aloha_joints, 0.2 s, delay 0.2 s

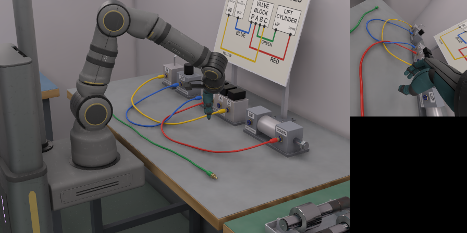R joints 7 10 -16 115 47 60 -107, 432 -37 957, 1 0 -100, 53 85 0, 28, tips 12 19 105, 20 59 105, 5 59 105. Torso joints 515. Base. Camera -464 -1398 1617, 46 80 -38, 87 -50 -1
[0.129, 0.166, -0.279, 2.000, 0.824, 1.043, -1.875, 0.34, 0.012, 0.019, 0.105, 0.020, 0.059, 0.105, 0.005, 0.059, 0.105, 0.515, 0.000, 0.000, 0.000]

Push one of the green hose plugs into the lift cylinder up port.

[0.322, -0.016, -0.473, 2.212, 0.817, 0.903, -1.772, 0.35, 0.012, 0.019, 0.105, 0.020, 0.060, 0.105, 0.005, 0.059, 0.105, 0.515, 0.000, 0.000, 0.000]
